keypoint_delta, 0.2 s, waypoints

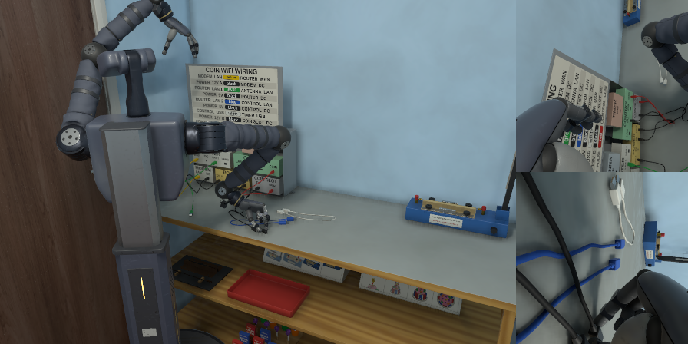R -9 826 1567, 34 70 -63, 88 0 48, 4, tips 14 34 124, 15 61 126, 6 43 74, -10 40 66, -21 39 60. L -313 149 1768, -17 97 15, -98 -15 -15, 96, tips 15 12 123, 21 -106 124, 4 -106 125, -13 -107 122, -28 -104 102. Base. Camera 1599, -1 35 94, 100 3 0

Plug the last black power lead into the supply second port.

R500496500504500502496500498t501504500i501493499m500500499r500500500l500500500 L500500500t500500500i500500500m500500500 B500500500
